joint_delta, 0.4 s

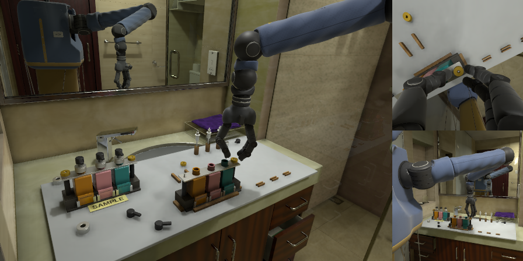R joints 117 57 -130 114 -69 6 -85, 671 -419 956, 0 0 -100, -67 -75 0, 25, tips 0 -24 177, 15 23 178, -15 23 178. Torso joints 733. Base. Camera 192 242 1348, 67 -65 -37, -68 -73 6

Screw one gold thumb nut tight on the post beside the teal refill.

R489499500496507493501491t500505500i500495500m500496500 B500500500
